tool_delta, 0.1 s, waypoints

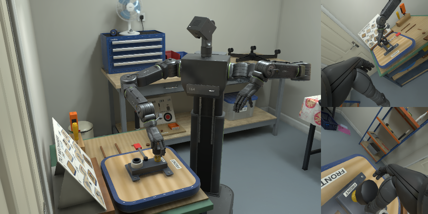R -21 715 1259, -2 100 0, 51 1 -86, 67, tips 4 -2 103, 20 77 105, 6 78 105, -8 34 55, -18 33 50. L 381 520 1311, 0 100 0, 89 0 45, 81, tips 13 10 103, 18 -89 104, 3 -90 105, -11 -90 102, -24 -88 86. Base. Camera 890, 0 36 93, 100 1 0

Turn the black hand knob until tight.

R526511500500501504501t510499501i500501500m500500500r500500500l500500499 L499500501 B501500501
